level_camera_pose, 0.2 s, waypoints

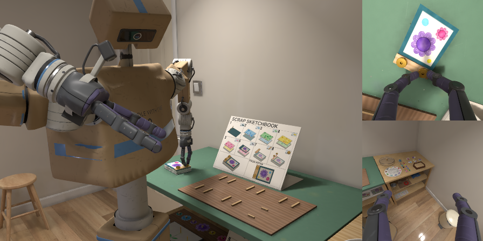R -42 115 448, 85 53 -6, 2 -14 -99, 126, tips 0 -74 146, 0 74 147. L 10 546 1568, 0 100 0, 45 0 89, 15, tips 0 16 146, 0 -15 147. Base. Camera 597, -1 20 98, 100 3 0
R490529362585553494502486401126t500500500i500500500 L502637642500600500545500589015t500500500i500500500 B500500500

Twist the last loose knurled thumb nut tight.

R490529362585553494502487401126 L502637642500600500545500589000t500494498i500508497
